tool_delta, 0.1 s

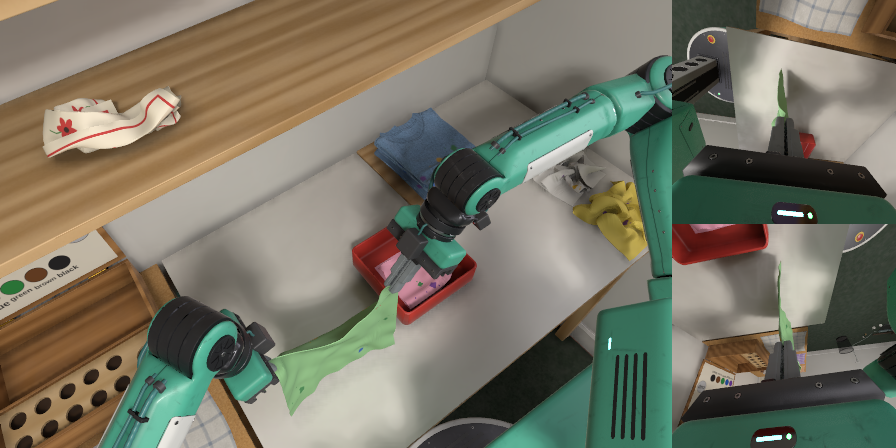R 51 671 356, -47 83 -30, 57 3 -82, 2. L -147 669 224, 18 97 16, -58 -3 82, 2. Base. Camera 938, -5 81 58, 100 7 0

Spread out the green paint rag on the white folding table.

R502499504499500501498 L501501504501500500498 B500500500
